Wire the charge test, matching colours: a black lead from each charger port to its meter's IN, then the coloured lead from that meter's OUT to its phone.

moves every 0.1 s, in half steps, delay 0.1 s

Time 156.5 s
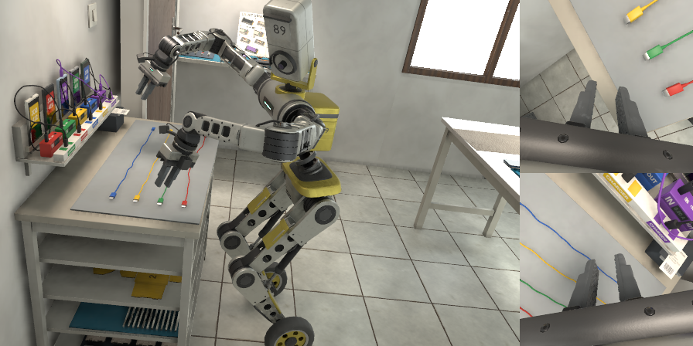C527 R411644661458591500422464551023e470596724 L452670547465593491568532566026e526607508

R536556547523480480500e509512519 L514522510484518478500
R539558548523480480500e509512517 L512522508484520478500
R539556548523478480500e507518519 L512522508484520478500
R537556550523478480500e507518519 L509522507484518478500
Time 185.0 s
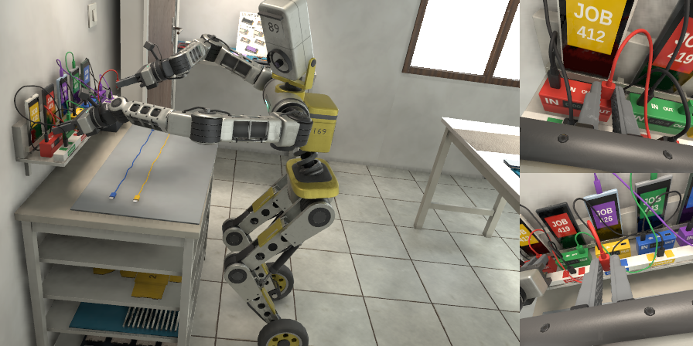C527 R400619618409542499499500600011e465595689 L365646570409541499498500600015e480617540

L506544499500498490500
L504542499
L504530499500500490500
L502518500499500492500
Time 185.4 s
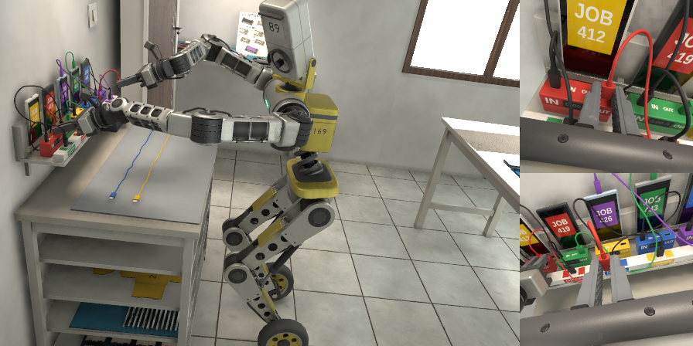C527 R400619618409542499499500600011e465595689 L365646570408540498498500600015e480617540

L500508500499500494500
L500502498
L500500498
hold
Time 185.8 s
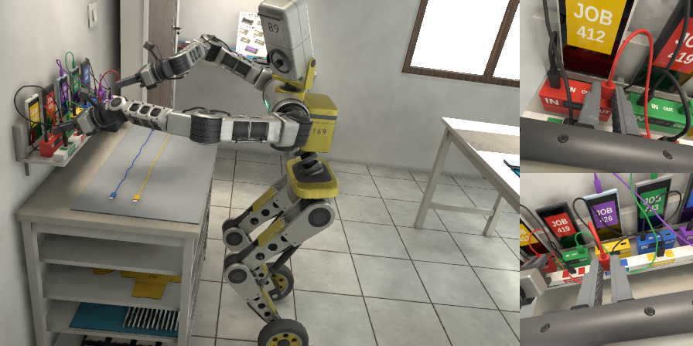C527 R399619618410543499499500600011e465595689 L365646570409542499498500600015e480617540

hold
L500500500500500500511
hold
hold
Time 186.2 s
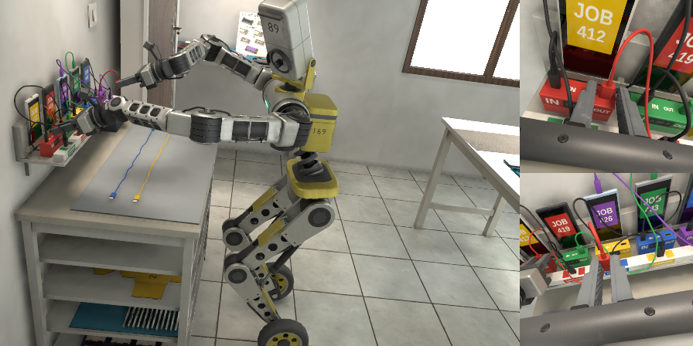C527 R399619618410543499499500600011e465595689 L365646570409542499498500600026e480617540

hold
R499498508500502500500 L506498499
R499492520500506500500 L514494500
R499482543500510500500 L526486500
R500474569500514500500 L543480501e521480468
